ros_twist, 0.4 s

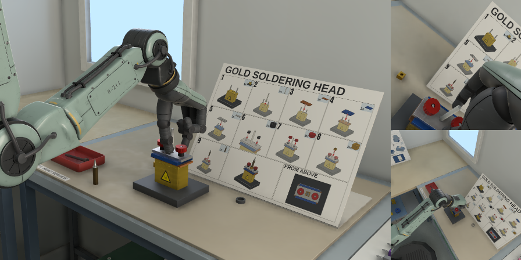R 557 124 980, 0 -1 -100, 99 17 0, 19, tips 20 29 149, 20 81 150, 8 52 90, -13 48 80. Camera -101 -682 1360, 63 71 -32, 76 -65 4

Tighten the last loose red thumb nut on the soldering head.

twist: {linear: {x: -0.005, y: -0.014, z: 0.001}, angular: {x: 0.00, y: 0.02, z: 0.40}}
gripper: {position: 0.017}
thumb: {thumb_x: -0.007, thumb_y: 0.001, thumb_z: 0.001}
index: {index_x: 0.000, index_y: 0.000, index_z: 0.000}
middle: {middle_x: 0.000, middle_y: 0.000, middle_z: 0.000}
ring: {ring_x: 0.000, ring_y: 0.000, ring_z: 0.000}
